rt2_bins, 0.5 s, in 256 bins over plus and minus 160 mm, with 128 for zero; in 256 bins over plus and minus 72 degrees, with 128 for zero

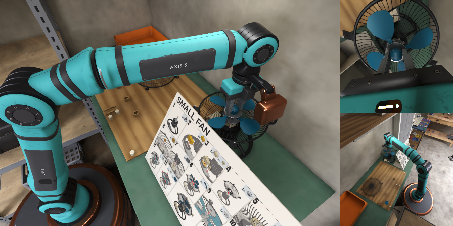R 768 -261 180, 0 0 -100, 99 -17 0, 33. Base. Camera 385 -523 637, 31 59 -74, 86 -51 -5

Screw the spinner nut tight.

0 127 128 128 128 128 66 255 128 128 128
